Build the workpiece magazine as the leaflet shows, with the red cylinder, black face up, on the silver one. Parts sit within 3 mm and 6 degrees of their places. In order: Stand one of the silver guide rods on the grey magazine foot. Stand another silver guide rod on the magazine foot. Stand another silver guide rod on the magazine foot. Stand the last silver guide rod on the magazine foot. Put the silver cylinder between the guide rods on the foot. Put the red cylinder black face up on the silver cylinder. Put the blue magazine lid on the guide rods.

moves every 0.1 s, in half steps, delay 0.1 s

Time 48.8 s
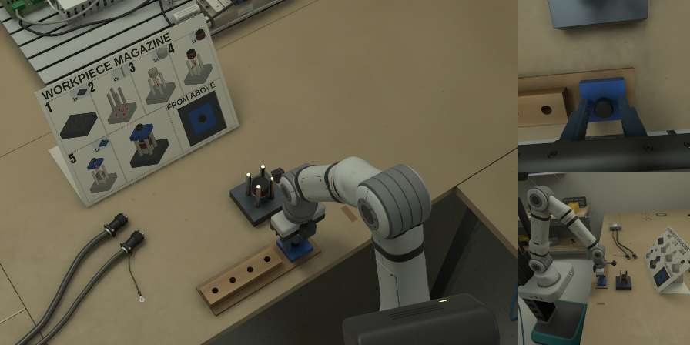C556 R523917482500600500583500556032e554787429

hold
hold
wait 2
R500478500
R500452502
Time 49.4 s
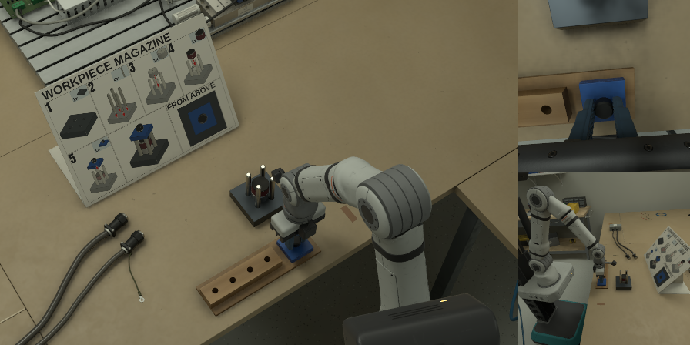C556 R523917482500600500583500556023e554787429

R497422505
R493404511
R482396527
R471404545
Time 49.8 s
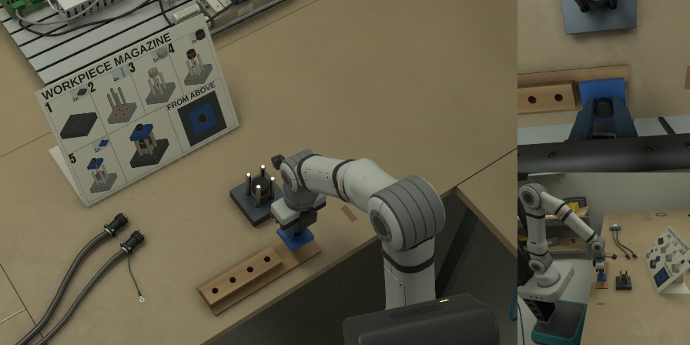C556 R523906482500600501583500556023e558784420

R458432568
R448458584
R442482593
R442496591
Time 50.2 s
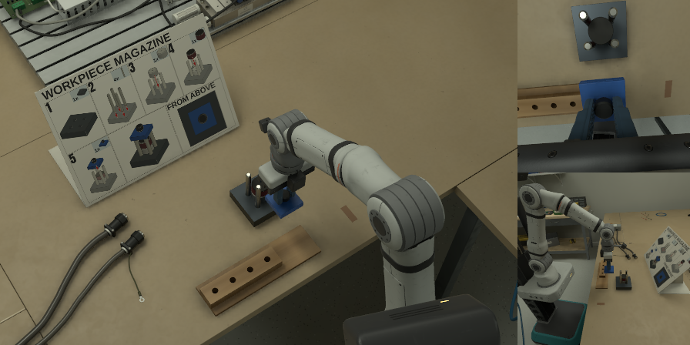C556 R515888495500600500583500556023e556785424

R452506575
R467508554
R484504527
hold
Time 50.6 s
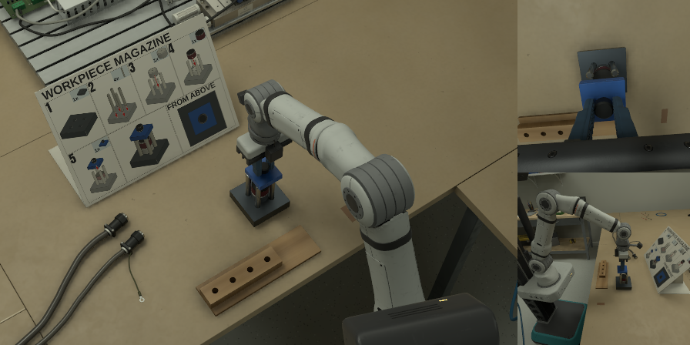C556 R505888511500600500583500556023e548792437

R500498502
hold
R500502500
R500510500
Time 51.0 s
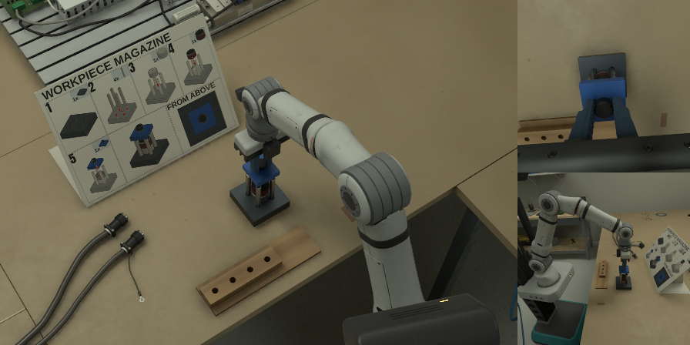C556 R504888513500600500583500556023e548793438

R500520500
R500526500
R500524500
R500522500
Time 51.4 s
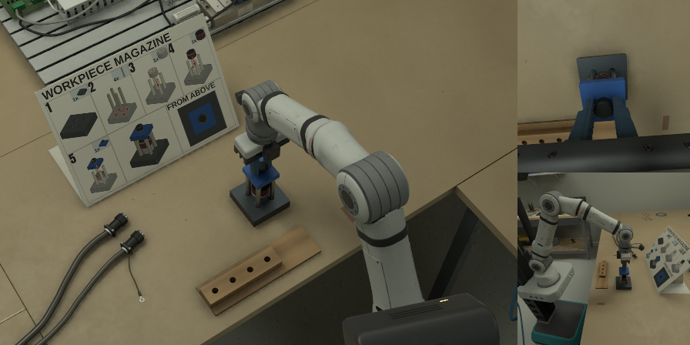C556 R504892513500600500583500556023e547793439

R500518500
R500512500
hold
hold
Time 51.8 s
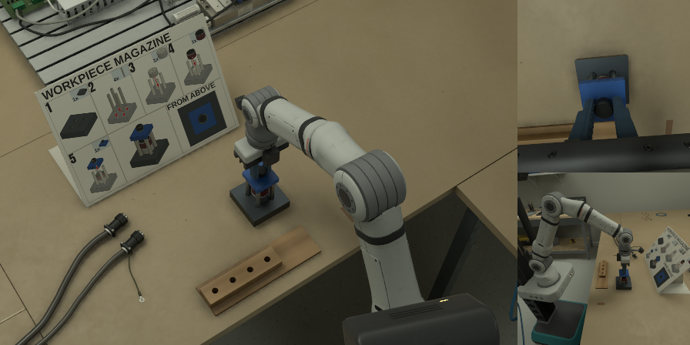C556 R504895513500600500583500556023e546794440

R500502500500500500513
hold
hold
hold
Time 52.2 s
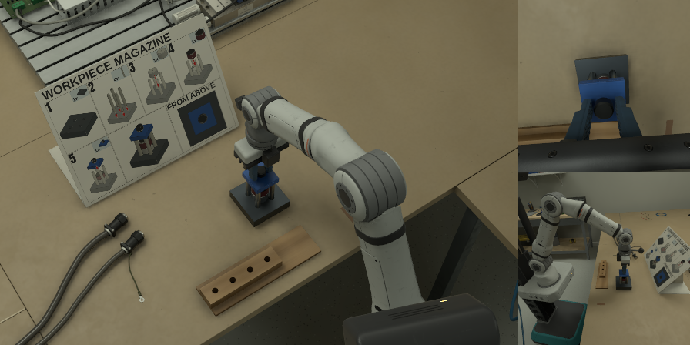C556 R504895513500600500583500556029e546794440

hold
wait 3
R500478498500500500524
R500452498
R500422500
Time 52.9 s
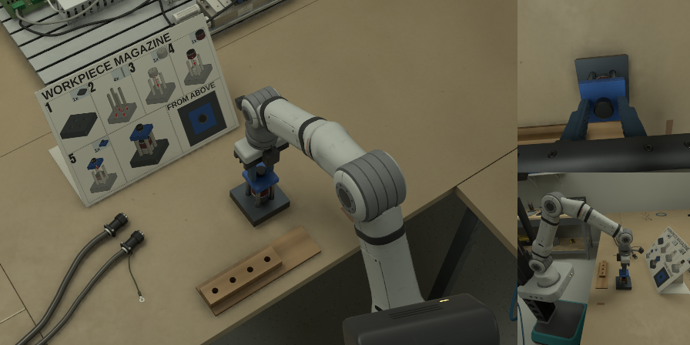C556 R504894512500600500583500556036e547794440

R500406500
R500414500
R500436498
R500468500
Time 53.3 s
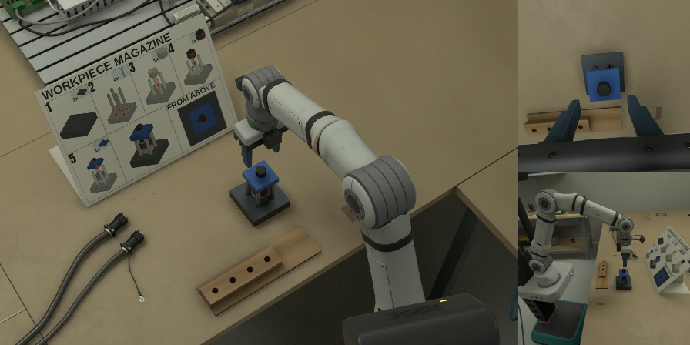C556 R504877512500600501583500556060e549791435

hold
hold
hold
hold
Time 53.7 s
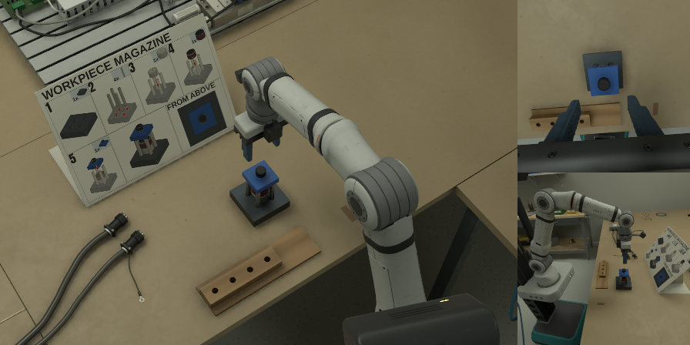C556 R504873512500600500583500556060e550790434

hold
hold
hold
hold
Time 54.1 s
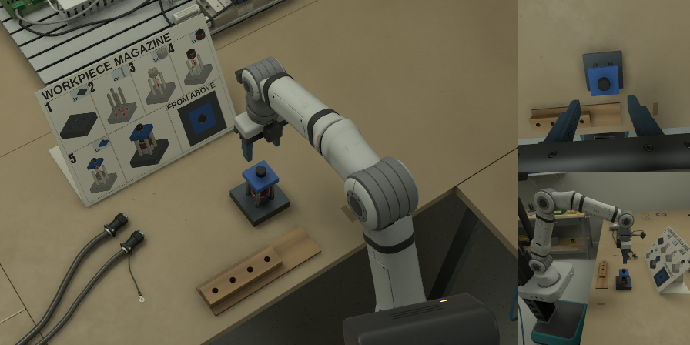C556 R504873512500600500583500556060e550790434

hold
